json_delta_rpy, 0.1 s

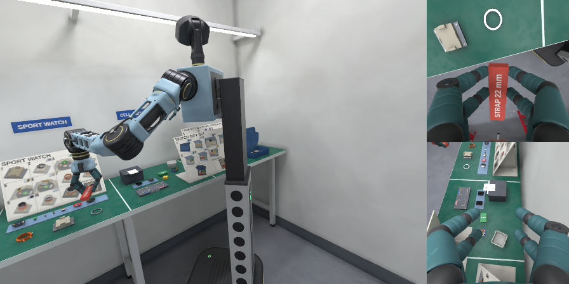R 439 -343 382, 40 59 -70, 83 -56 0, 48, tips 19 -32 131, 19 32 131, -19 33 131, -19 -33 131. L 480 335 164, 0 1 -100, -81 -59 -1, 23, tips 19 20 130, 19 -19 131, -19 -19 131, -19 20 130. Base. Camera -251 941 506, 26 -94 -23, -97 -25 -8

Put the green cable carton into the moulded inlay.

{"right": {"position": {"x": 0.2, "y": -0.4, "z": -0.2}}, "left": {"grip": 0.07}, "base": {"forward": 0.1, "left": 0.0, "turn_left": 0.7}}
